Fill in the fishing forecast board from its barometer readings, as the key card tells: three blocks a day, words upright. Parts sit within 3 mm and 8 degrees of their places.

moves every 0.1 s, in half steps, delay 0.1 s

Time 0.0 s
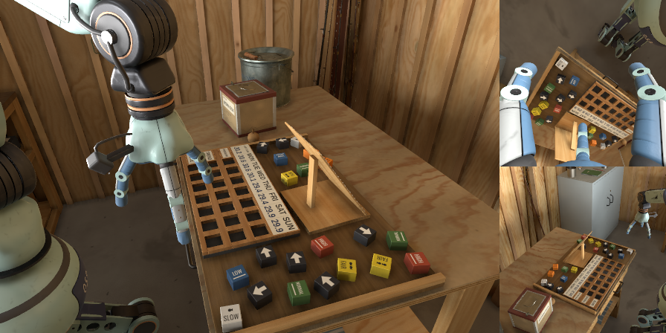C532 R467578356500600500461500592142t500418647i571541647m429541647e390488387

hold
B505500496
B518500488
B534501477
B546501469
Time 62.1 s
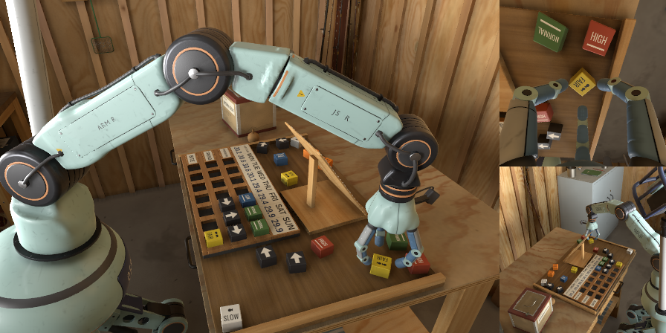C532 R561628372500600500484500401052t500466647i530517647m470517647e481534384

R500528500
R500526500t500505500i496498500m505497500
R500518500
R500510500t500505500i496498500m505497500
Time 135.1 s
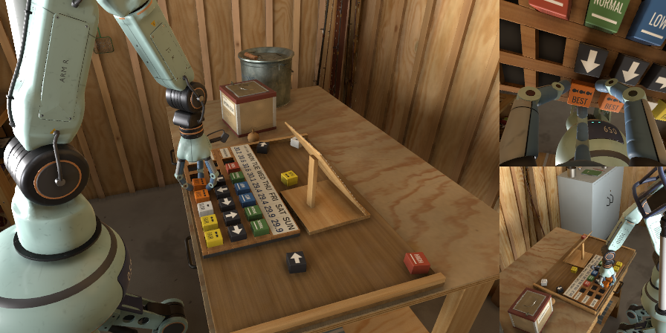C532 R460631446501600499500499400043t500470647i527515647m475514647e432494411

Rm498502500
R500500500
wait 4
R500480500
R505460495
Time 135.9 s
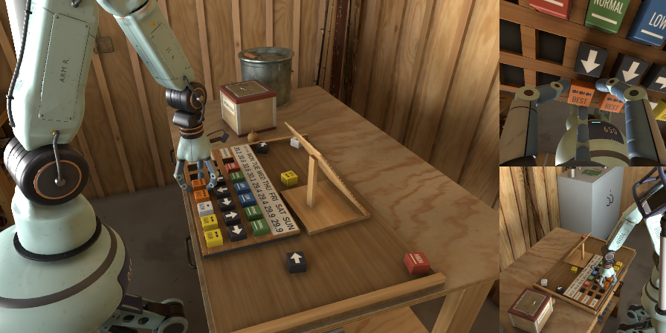C532 R460631446501600499500499400047t500468647i528515647m473516647e432494411

R526454471500510500500i500501500
R548458444500520500500t500498500i502502500m498501500
R562474426500532500500
R570490420500542500500
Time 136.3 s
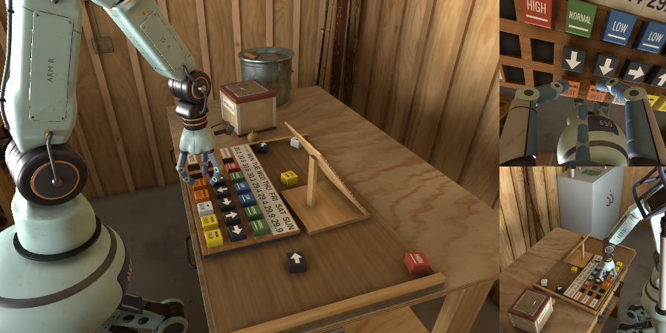C532 R466622439501600499493499400048t500468647i528516647m472516647e426491403

R574498417500548500500
R573500415498550499500
R573502413498548499500
R573502413500548498500
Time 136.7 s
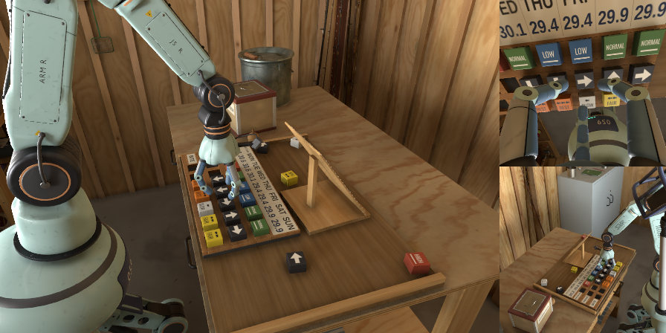C532 R481621422500600500460500408051t500466647i530517647m471517647e429492400

R575502413500548498500
R573500415498548500500
R571500416498548500500
R573502415500548498500
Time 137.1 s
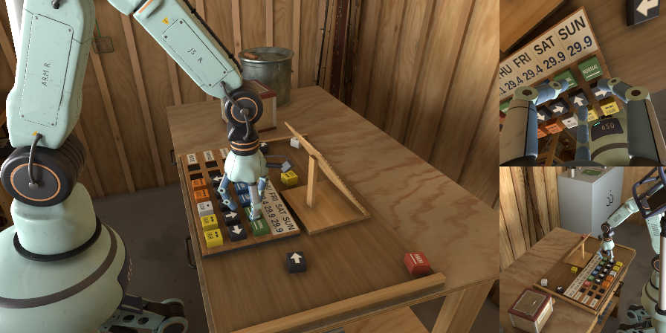C532 R496621403500600500430500428052t500466647i530517647m471517647e437495398

R570504418500546498500
R567506423498542500500
R556512436498530500500
R541518452498518499500
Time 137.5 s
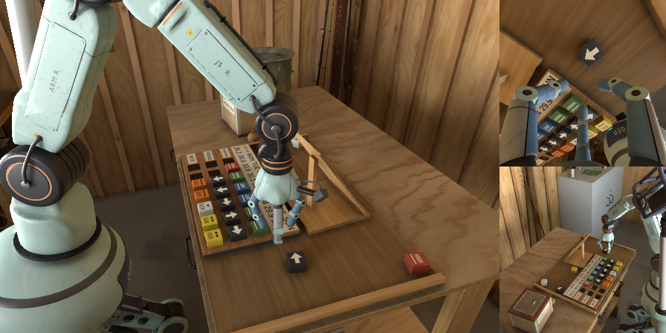C532 R512621385500600500410500456052t500466647i530517647m471517647e448500392

R526522471
R514524484500502498500
R507516494
hold
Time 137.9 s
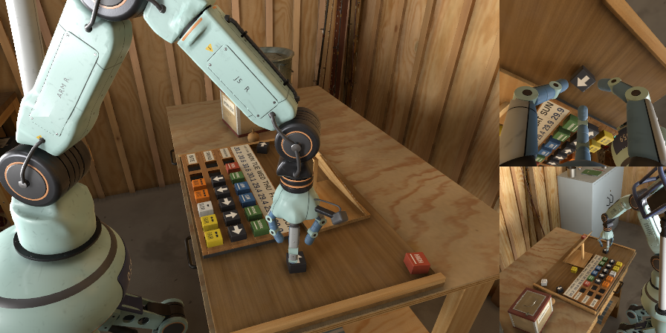C532 R518626378500600500407500464052t500466647i530517647m471517647e455504389

R498502500
hold
hold
hold
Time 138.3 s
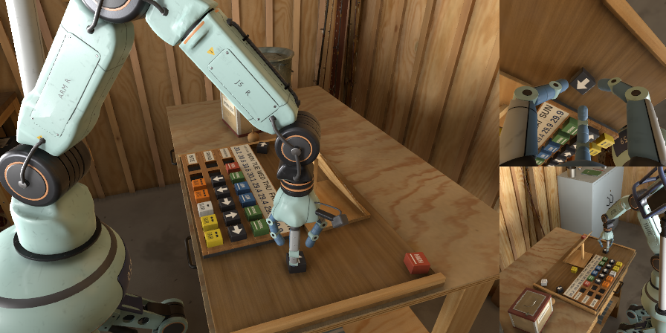C532 R518627378500600500407500464052t500466647i530517647m471517647e456505389

R498506500
R499512502
R499520502
R498524500
R500524500
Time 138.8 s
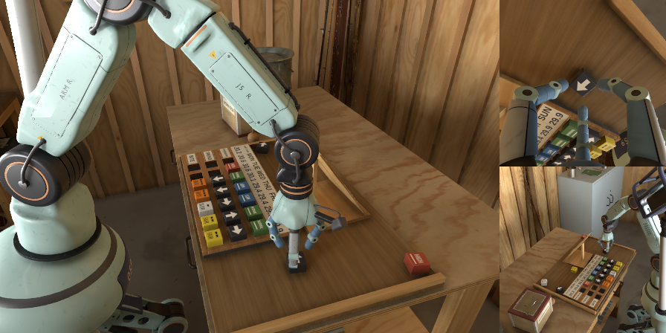C532 R518629378500600500407500464052t500466647i530517647m471517647e457506389

R500524500t500505500i495497500m505497500
R500516500
R500508500t500505500m505497500
Rt500505500i495497500m505497500
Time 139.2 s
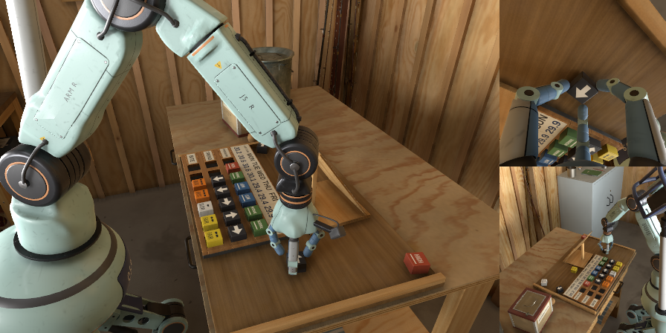C532 R518634378500600500407500464045t500470647i527516647m474515647e459508389

Rt500505500i495497500m506497500
Rt500502500i497498499m503498499
Rt500504498i494497497m506496497
R500498500
R500482500i495497498
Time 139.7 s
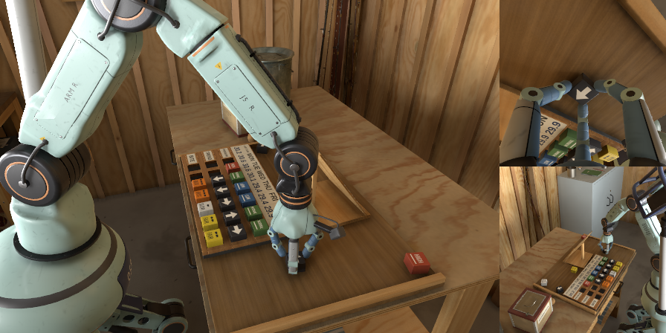C532 R518634378500600500407500464040t500472647i524514647m476514647e459508389

R498460499m506497498
R482436494500494500500
R466426490500486500500
R454446483500472500500
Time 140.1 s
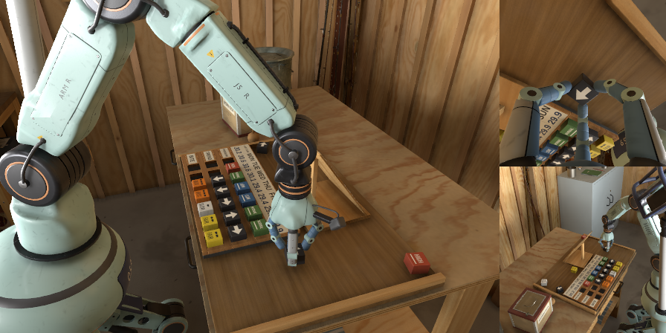C532 R516626378500600500407500462039t500472646i524514647m476514647e454504389

R448472480500462500500
R453492485500462502500
R457498492499462502500
R450500507498448500500
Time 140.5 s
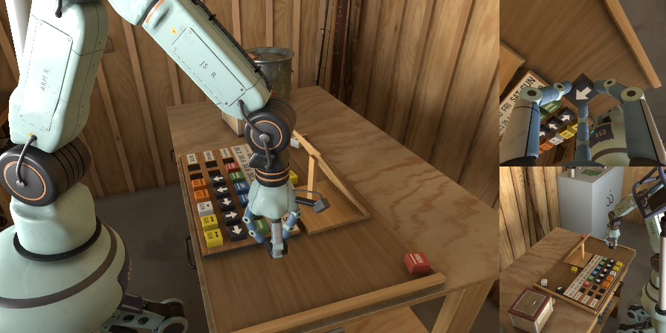C532 R506618374501600500419501441039t500472646i524514647m476514647e443497390

R442500525500436500500
R446500549500428500500
R459500566500424500500
R470500576500422502500
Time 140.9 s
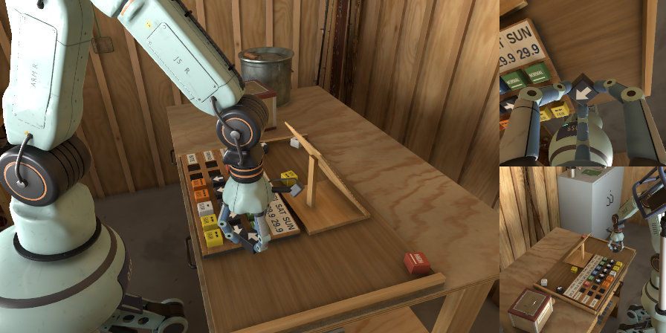C532 R495618379501600500453500412039t500472646i524514647m476514647e435493392

R475500581500422502500
R477500580500424500500
R477500580500424500500
R477500578500424502500
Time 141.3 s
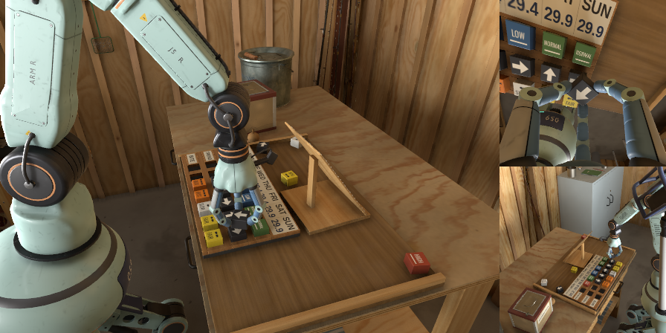C532 R489619396501600499511499401039t500472646i524514647m476514647e430491396

R477500578502424501500
R477500580502424501500
R477500580502424500500
R479500580502424500500i495499498m505496498
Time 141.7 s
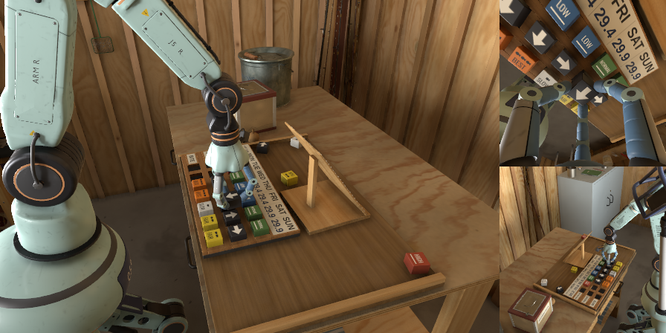C532 R484619414500600499564499423039t500472646i524514647m476514647e428491398

R479500580500424502500
R477500580500424502500
R477500578502424501500
R477500580502424500500
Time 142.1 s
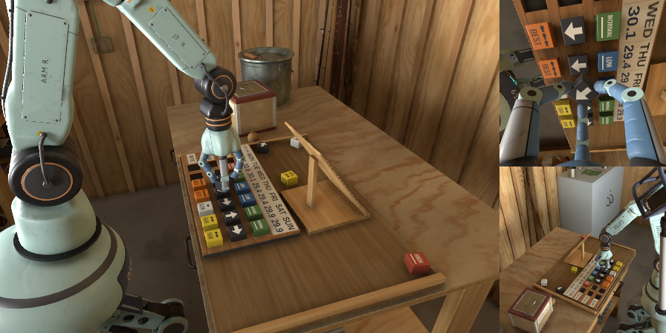C532 R480619429500600499593499464039t500472646i524514646m476514647e428492402

R479500580502424500500
R478502582502426501500
R477504580500434502500
R479510571500452500500
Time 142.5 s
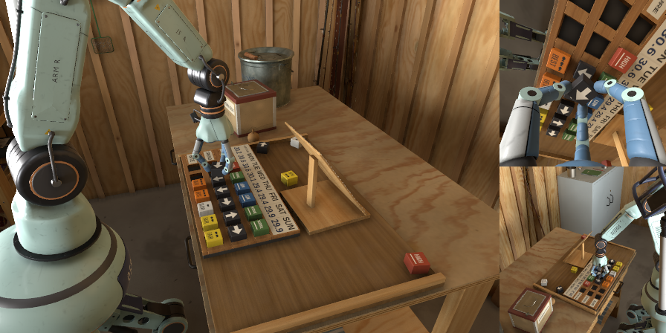C532 R474619449500600500596500527039t500472646i524514646m476513647e430493408

R483514556502472500500
R489518538502488501500
R493522522502496501500
R498520509i496497499m506497498
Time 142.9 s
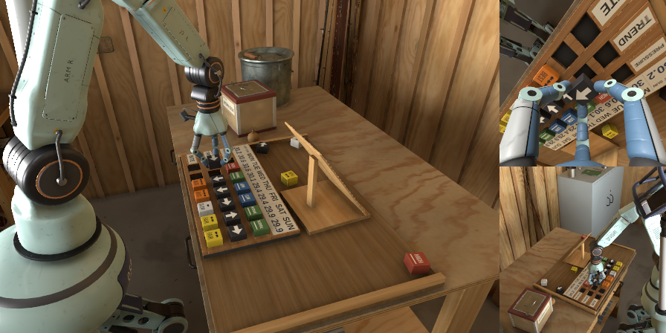C532 R471621461500600499586500550039t500472646i524514646m476513647e433496415

R498514500
R500508498
hold
hold
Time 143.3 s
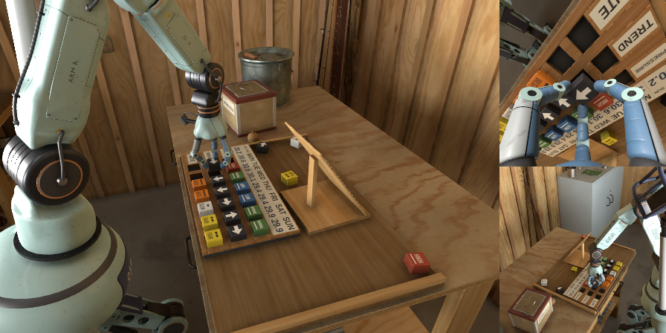C532 R470625463500600500586500551039t500472646i525514646m476514647e435497417

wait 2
R500506502500502500500
R500510502
R500514500
R500516500
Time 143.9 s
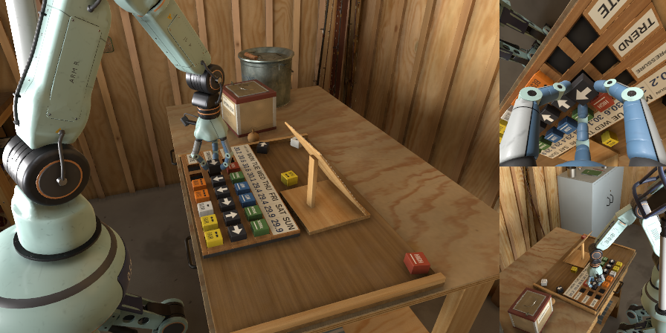C532 R470626463500600500586500550039t500472646i525514646m476514647e435498417

R500516500
R500514500
R500514500
R500512500t500503499i496499499m504498498
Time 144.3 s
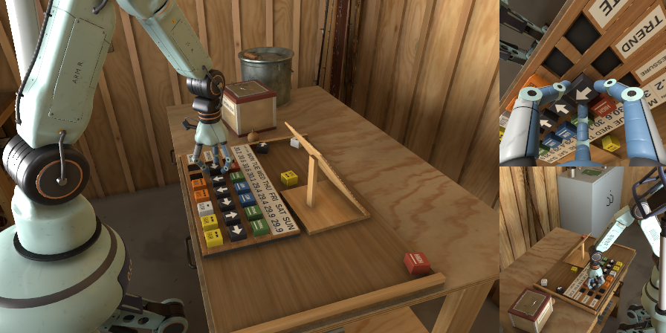C532 R470629463500600500586500550039t500472646i525514646m476514647e437499419

R500508500t500501500i499500500m502499500
Rt500499500i501501500m499501500
Rt500497500i503501500m497501500
R500500500t500496500i503501500m497501500
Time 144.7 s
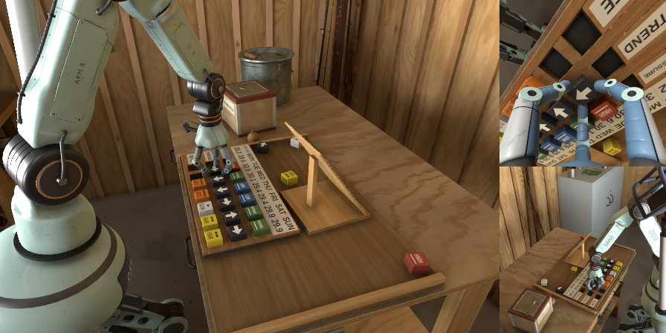C532 R470631463500600500586500550041t500472647i525515647m475514647e438500420

Rt500497500m498501500
Rm498501500
hold
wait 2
R500482500
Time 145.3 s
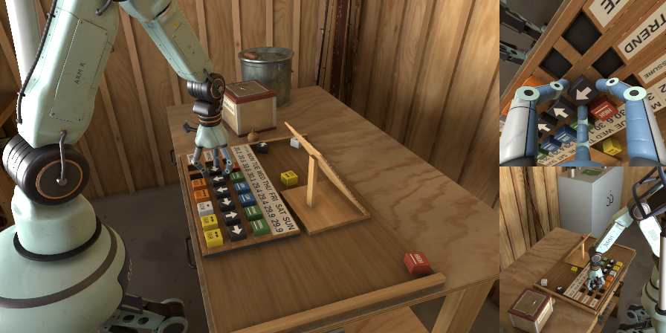C532 R470631463500600500586500550048t500468647i528516647m472516647e438500420

R505464503500502500500
R525456518500504500500
R551456537500508500500t500498500i502501500m499501500
R569474551500514498500
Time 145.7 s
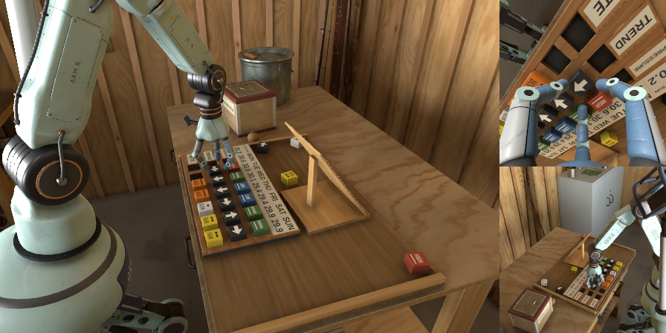C532 R472625464500600501587500549048t500468647i528516647m472516647e436498418

R579488560501518498500
R582498562503520497500
R582500562503522497500
R583500559503522497500
